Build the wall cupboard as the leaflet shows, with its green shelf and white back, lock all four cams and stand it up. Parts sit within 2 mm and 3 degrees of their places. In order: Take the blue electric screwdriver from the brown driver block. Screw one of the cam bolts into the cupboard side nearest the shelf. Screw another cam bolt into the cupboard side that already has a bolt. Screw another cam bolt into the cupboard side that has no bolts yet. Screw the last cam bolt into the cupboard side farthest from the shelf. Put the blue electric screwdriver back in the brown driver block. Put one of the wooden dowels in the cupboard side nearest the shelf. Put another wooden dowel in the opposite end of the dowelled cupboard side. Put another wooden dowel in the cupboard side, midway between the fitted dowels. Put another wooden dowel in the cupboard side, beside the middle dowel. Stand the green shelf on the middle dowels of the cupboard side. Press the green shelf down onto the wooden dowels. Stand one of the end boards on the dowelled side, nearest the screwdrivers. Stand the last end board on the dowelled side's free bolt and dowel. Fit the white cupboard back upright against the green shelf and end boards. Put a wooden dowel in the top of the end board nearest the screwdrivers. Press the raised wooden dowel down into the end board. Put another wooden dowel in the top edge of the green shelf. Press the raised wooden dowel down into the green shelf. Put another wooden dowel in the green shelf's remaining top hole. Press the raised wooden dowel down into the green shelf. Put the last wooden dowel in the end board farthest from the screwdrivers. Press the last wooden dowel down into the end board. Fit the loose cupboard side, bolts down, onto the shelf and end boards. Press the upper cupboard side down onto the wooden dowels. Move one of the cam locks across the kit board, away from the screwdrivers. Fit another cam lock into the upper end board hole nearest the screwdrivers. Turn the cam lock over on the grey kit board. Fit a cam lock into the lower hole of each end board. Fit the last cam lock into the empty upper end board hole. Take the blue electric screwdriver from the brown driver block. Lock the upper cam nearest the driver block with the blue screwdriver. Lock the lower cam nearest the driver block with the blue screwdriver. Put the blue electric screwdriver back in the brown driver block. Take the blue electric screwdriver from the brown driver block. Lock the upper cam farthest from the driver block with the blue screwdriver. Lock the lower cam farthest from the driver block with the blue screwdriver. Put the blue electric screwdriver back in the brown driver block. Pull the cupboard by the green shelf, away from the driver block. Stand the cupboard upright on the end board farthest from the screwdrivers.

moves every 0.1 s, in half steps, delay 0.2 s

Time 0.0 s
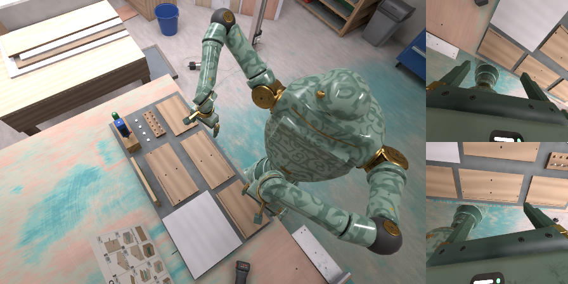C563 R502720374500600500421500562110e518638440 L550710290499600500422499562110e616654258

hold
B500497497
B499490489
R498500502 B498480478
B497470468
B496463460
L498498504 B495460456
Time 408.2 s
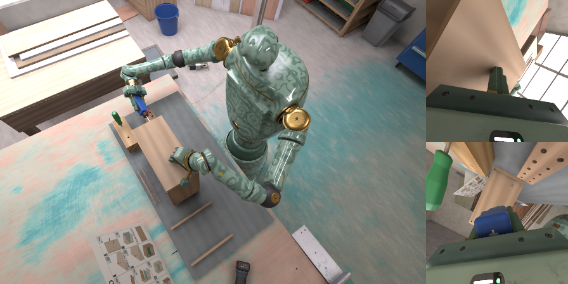C563 R419757420536530412566559547042e467736496 L467718336435569532439428531000e563716299

R508582494528504472500
R506556494521502481500e496510462
R502526496511502491500e501510478
hold
R500498500
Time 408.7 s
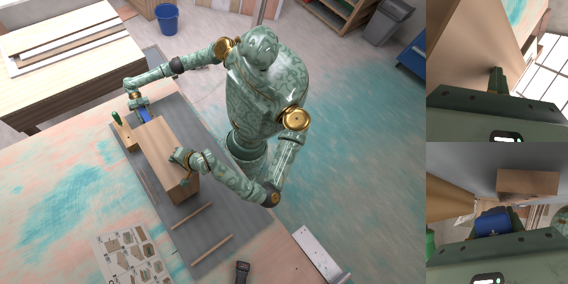C563 R421778418542541419579528555042e464739485 L467718336435569532438428531000e563716299

hold
hold
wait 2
R502498496
R504498492
R505500488
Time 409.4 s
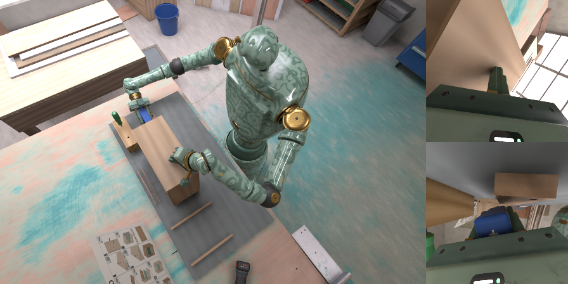C563 R421779418542541419579528555042e465740484 L467718336435569532438428531000e563716299

R505500488500500498500
R505500490
R504498492
hold
hold
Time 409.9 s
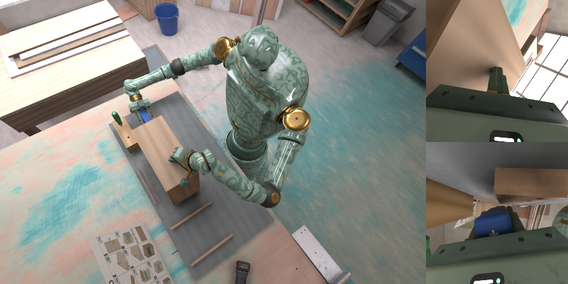C563 R422779415542541419579527555042e465740484 L467718336435569532438428531000e563716299

hold
R502498500
hold
R502498500
R502500496
R504500494
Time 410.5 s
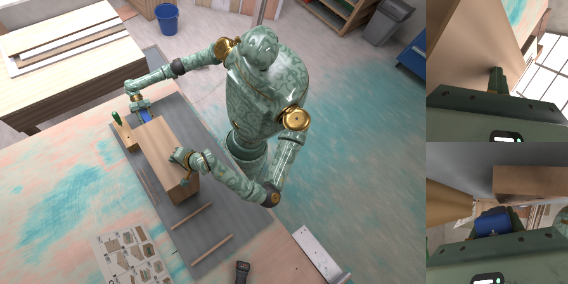C563 R423779415542541419579527555042e466741484 L467718336435569532439428531000e563716299

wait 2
R502498496
R504500494
R506500492
hold
R505500490
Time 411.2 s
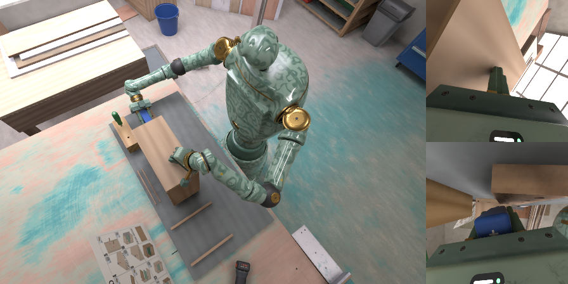C563 R423779415542541419579527555042e466741485 L467718336435569532438428531000e563716299

hold
R506500492
R506500492
R505500490
hold
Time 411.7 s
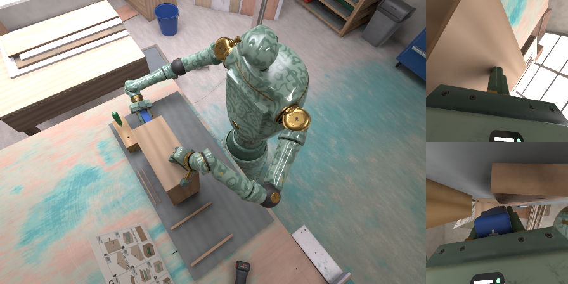C563 R424779414542541419579527555042e466741485 L467718336435569532438428531000e563716299

hold
R507500490
hold
hold
L500518500
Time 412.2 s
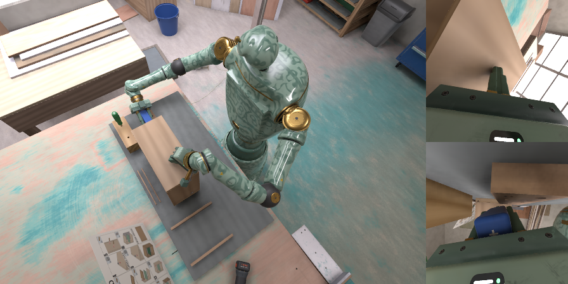C563 R424779414542541419579527555042e466741485 L467718336435569532438428531000e563716299

hold
hold
hold
R509500485
R509500483
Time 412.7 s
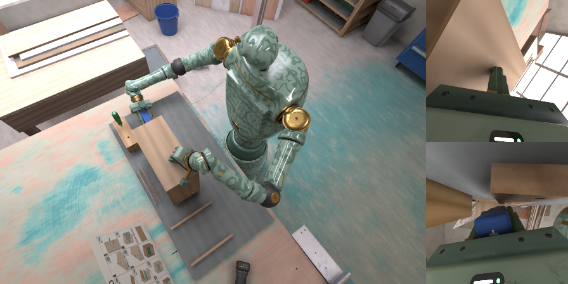C563 R424779414541541419579528555042e466741485 L467718336435569532438428531000e563716299

hold
R511500483
hold
R511500481
R511500481500498496500
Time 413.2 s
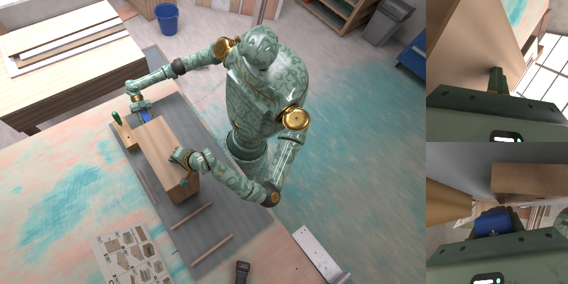C563 R424779414541541419579528554042e466741485 L467718336435569531438428531000e563716299

hold
hold
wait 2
R504500492 L502508500
R496498502 L504496500
R487496517 L504484500
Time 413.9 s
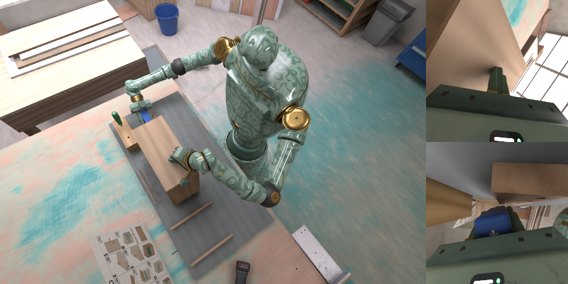C563 R424779414541541419579529555042e466741485 L467718336435569531438428531000e563716299

R478488527500500502500 L506470500
R467462524505498518500 L504456502
R461436510510492535500 L500452502
R461414482515488551500 L500468500
R469406458516484559500 L502488500
